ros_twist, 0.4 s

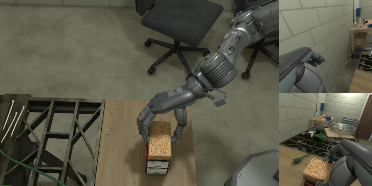R 535 -459 144, 43 23 -87, 70 -70 16, 58, tips 18 17 148, 25 93 149, 4 92 149, -15 91 145, -33 91 130. L 686 13 421, 20 -36 -91, -98 -10 -17, 114, tips 18 13 147, 25 -124 148, 5 -124 149, -15 -125 145, -33 -123 122. Camera 838 -229 870, -41 -43 -81, -73 68 1

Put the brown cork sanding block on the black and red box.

right_twist: {linear: {x: -0.001, y: 0.000, z: -0.023}, angular: {x: 0.00, y: 0.00, z: 0.00}}
right_gripper: {position: 0.043}
right_thumb: {thumb_x: 0.000, thumb_y: 0.000, thumb_z: 0.000}
right_index: {index_x: 0.000, index_y: 0.000, index_z: 0.000}
right_middle: {middle_x: 0.000, middle_y: 0.000, middle_z: 0.000}
right_ring: {ring_x: 0.000, ring_y: 0.000, ring_z: 0.000}
right_little: {little_x: 0.000, little_y: 0.000, little_z: 0.000}
left_twist: {linear: {x: 0.000, y: 0.000, z: 0.000}, angular: {x: 0.00, y: 0.00, z: 0.00}}
left_gripper: {position: 0.114}
left_thumb: {thumb_x: 0.000, thumb_y: 0.000, thumb_z: 0.000}
left_index: {index_x: 0.000, index_y: 0.000, index_z: 0.000}
left_middle: {middle_x: 0.000, middle_y: 0.000, middle_z: 0.000}
left_ring: {ring_x: 0.000, ring_y: 0.000, ring_z: 0.000}
left_little: {little_x: 0.000, little_y: 0.000, little_z: 0.000}
